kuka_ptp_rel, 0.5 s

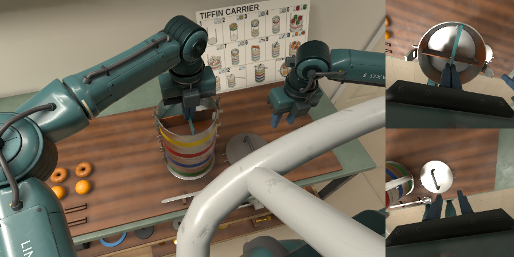R joints 105 59 -104 114 -84 86 60, 415 -254 194, 1 0 -100, -11 -99 0, 36. L joints 109 9 -99 79 110 -89 -119, 474 -11 269, 0 0 -100, -12 -99 0, 1. Torso joints 454. Base. Camera 129 99 748, 52 -18 -83, -35 -94 -2

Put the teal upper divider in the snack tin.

L: PTP_REL {A1 -0.94, A2 0.10, A3 -0.66, A4 0.67, A5 -0.78, A6 1.16, A7 0.35}
L: GRIP(0.2)
